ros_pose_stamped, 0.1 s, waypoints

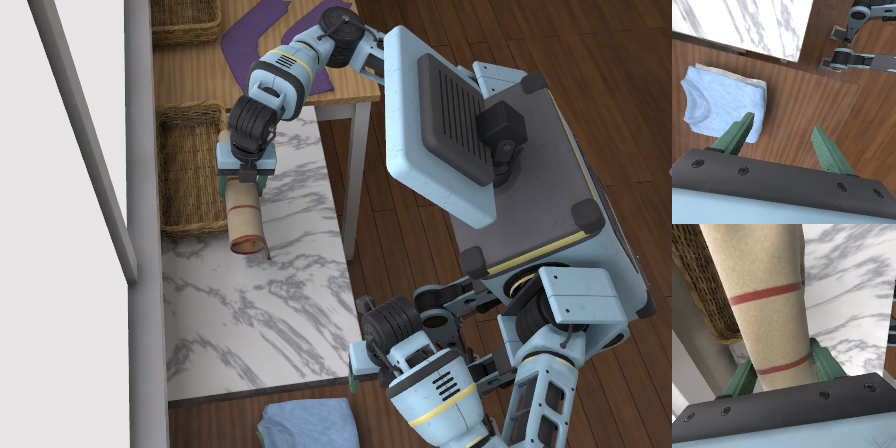R 594 -153 155, 16 1 -99, -99 -3 -16, 65. L 386 295 163, 0 1 -100, -100 -2 0, 80. Base. Camera 590 803 1389, -12 -56 -82, -99 14 4
right_pose: {position: {x: 0.5936, y: -0.1530, z: 0.1552}, orientation: {x: -0.715, y: 0.694, z: -0.056, w: 0.059}}
right_gripper: {position: 0.0650}
left_pose: {position: {x: 0.3858, y: 0.2949, z: 0.1632}, orientation: {x: -0.715, y: 0.699, z: 0.002, w: 0.002}}
left_gripper: {position: 0.0801}
base: {forward: 0.0000, left: 0.0000, turn_left: 0.000}

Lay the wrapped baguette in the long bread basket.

right_pose: {position: {x: 0.6701, y: -0.2793, z: 0.1539}, orientation: {x: -0.709, y: 0.691, z: -0.096, w: 0.100}}
right_gripper: {position: 0.0578}
left_pose: {position: {x: 0.3859, y: 0.2948, z: 0.1636}, orientation: {x: -0.715, y: 0.699, z: 0.004, w: -0.002}}
base: {forward: -0.0002, left: -0.0004, turn_left: 0.000}
